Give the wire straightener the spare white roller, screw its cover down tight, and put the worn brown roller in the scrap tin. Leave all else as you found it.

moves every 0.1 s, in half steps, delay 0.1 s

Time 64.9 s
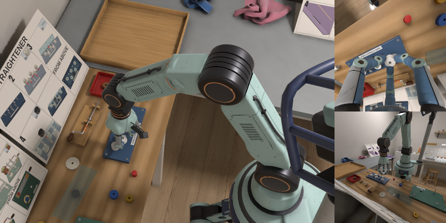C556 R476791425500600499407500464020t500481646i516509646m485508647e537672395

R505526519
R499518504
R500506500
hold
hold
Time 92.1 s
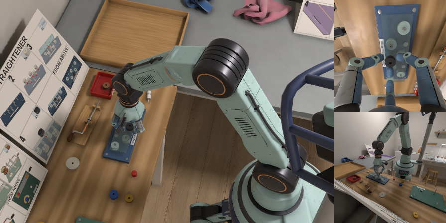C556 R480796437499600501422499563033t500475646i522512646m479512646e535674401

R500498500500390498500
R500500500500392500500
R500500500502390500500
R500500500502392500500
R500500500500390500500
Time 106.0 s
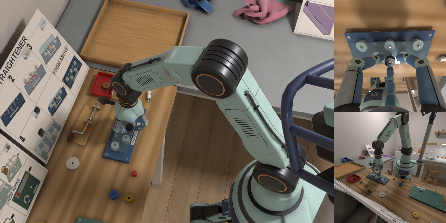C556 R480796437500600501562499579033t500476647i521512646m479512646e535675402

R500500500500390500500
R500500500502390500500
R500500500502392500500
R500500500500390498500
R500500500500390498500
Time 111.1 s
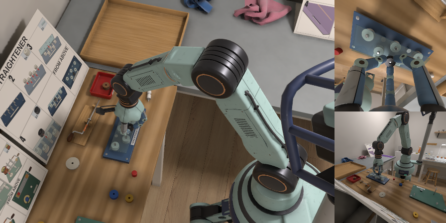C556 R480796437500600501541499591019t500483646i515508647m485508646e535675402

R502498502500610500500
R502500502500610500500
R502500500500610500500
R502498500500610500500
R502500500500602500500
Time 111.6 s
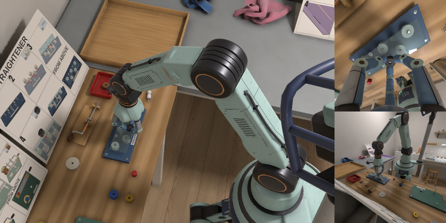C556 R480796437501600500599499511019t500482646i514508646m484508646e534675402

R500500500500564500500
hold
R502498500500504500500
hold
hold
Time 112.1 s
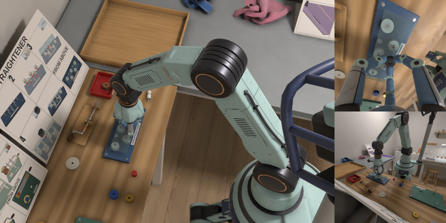C556 R480796437501600500593499462019t500482646i514508646m484508646e534675402

Rt500508497i489495495m509495496
R500500500t500503499i496498499m503498499
Rt500499500i501501500m499500500
R500500500500492500500t500497500i503502500m497501500
R500500500500454500500t500495500i504502500m496502500
R500500500500412500500t500494500i506504500m495504500
R500500500500396500500t500496500i504503500m497503500
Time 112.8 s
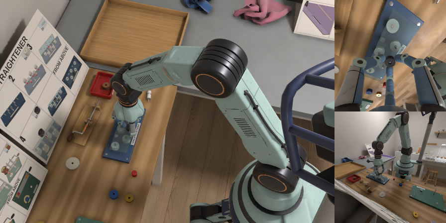C556 R480796437501600500599499486027t500478647i518510647m481510646e534675402

R500500500500394500500t500499500m499502500
R500500500500392500500
R500500500502392500500
R500500500502392500500
R500500500500392500500
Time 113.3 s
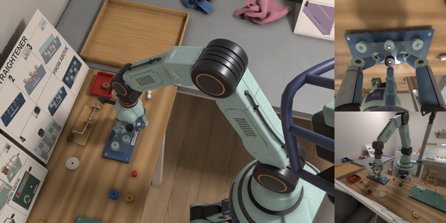C556 R480796437500600501564499577033t500476647i521513647m479512646e535675402

R502500500500392498500
R502500500500392498500
R500500500500392500500
R500500500500392500500
R500500500500392500500
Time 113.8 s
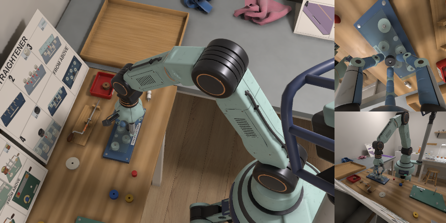C556 R480796437500600501458499591033t500476647i521513647m479512646e535675402

R500500500500392500500
R500500500502394500500
R500500500502392500500
R500500500500392500500
R500500502500392498500
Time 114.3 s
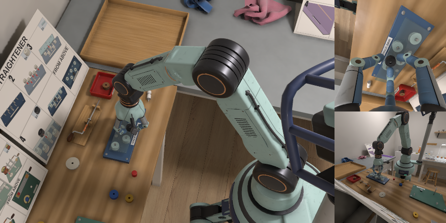C556 R480796437499600500402499521033t500476647i521513647m479512646e535674402

R500500502502392498500
R498500500502400500500
R500500498500438500500
R500500500500478500500
R500500500
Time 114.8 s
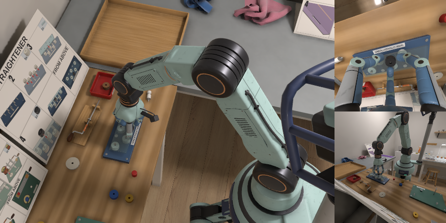C556 R480796437499600500416499445033t500476647i521513647m479512646e535675402

hold
Rt500505500i495497500m504498500
R500500498
Rt500505500i495497500m504498500
Rt500505500i495497500m504498500
R500500500500508500500t500505500i495497500m504498500
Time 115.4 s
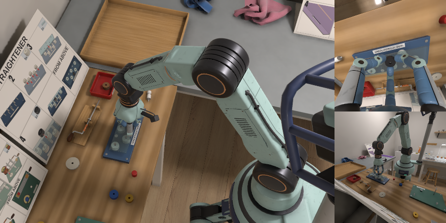C556 R480796437499600500416499445023t500481647i516510647m482510646e535674402

R500500500500544500500t500501500i498499499m501499500
R500500498498582500500t500504497i493496496m506496497
R500500498498598500500t500508495i488493493m510493494
R500500500500602500500t500511494i486492492m514491492
R500498500500602500500m513492493
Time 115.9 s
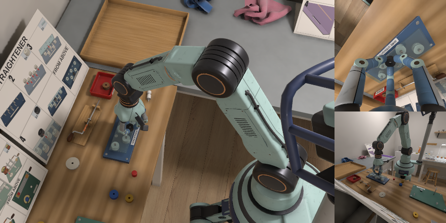C556 R480796437499600500400499503019t500483646i515508647m484510646e535674402

R500498500500602502500
R500498500500604502500t500510496
R500498500498602500500
R500498500498602500500
R502498500500602500500
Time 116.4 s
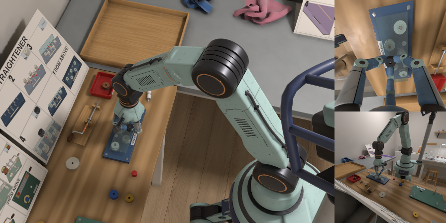C556 R480796437500600501455499589019t500483646i515508647m485510646e535675402

R502498500500602500500
R500498500500602502500
R500498500500602502500i485494492m511491493
R502498500500604500500
R502498500498602500500
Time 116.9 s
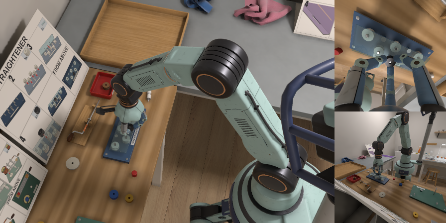C556 R480796437500600501540499592019t500483646i515508647m485509646e535675401

R500498498498602500500
R502498498500602500500
R502498498500602500500
R500498500500604500500
R502498500500596500500m510492494
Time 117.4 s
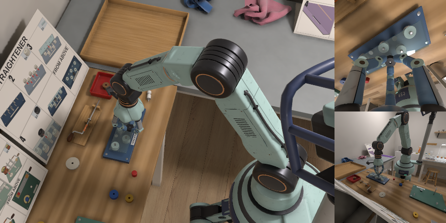C556 R480796437501600500600499509019t500483646i516507646m485509646e534675402

R502498500500558500500
R502498500500520500500i484496493m509491495
R502498498500504500500t500511495i483498493m508490495
hold
hold
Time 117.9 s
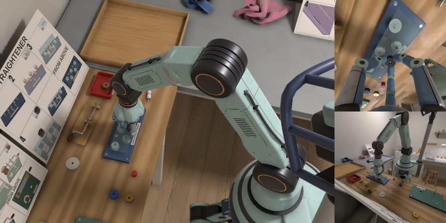C556 R480796437501600500598499482019t500482647i517506647m486510646e534675402

Rt500508496i488497494m506493496
Rt500503499i495500499m502497499
Rt500499500i501501500m499501500
R502496500t500497500i502502500m497502500
R502490500t500495500i504503500m495503500
R500480500t500484499i514511499m485507500
R500464500t500473499i522516500m476512501
R502452498502500502500t500473500i524516500m475513501
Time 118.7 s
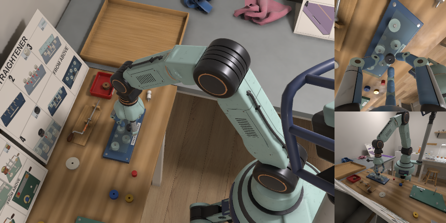C556 R480793437501600500598499482041t500470647i525512647m477515646e536674401

R507448495508500512500t500483500
R514448492518498526500
R518446489524498535500
R523446486527498540500i501501500
R523450486529498542500m499500500
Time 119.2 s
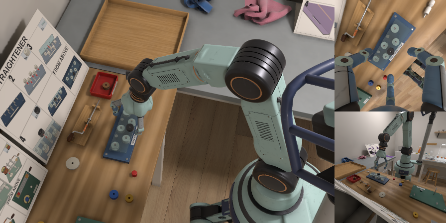C556 R483778436480597514596522485088t500448647i545525647m456526647e551664392

R523450488531498542500
R521450488529498540500
R519454487524496537500
R516466493521498530500
R511476498516498523500
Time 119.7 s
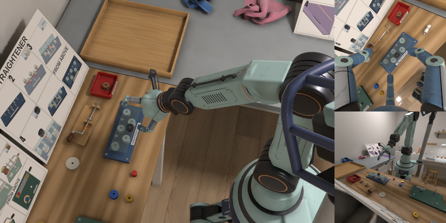C556 R488764433445576535581559498088t500448647i545526647m455526647e575658378

R504488499508500512500
hold
hold
R500502500500500500500
hold
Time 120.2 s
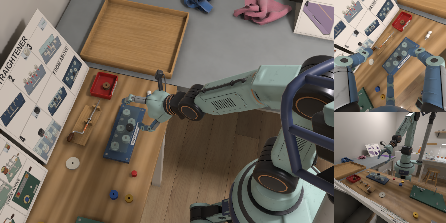C556 R488762433440570539576565501088t500448647i545526647m455526647e580657376

R500500500
hold
hold
hold
hold
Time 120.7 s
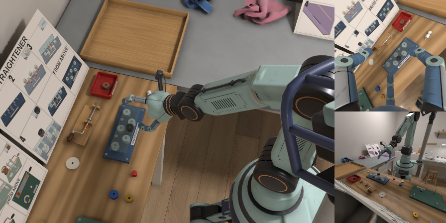C556 R488762433440570539576565501088t500448647i545526647m455526647e580657376

hold
hold
hold
hold
hold
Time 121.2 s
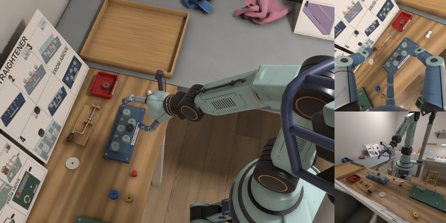C556 R488762433440570539576565501088t500448647i545526647m455526647e580657376

done
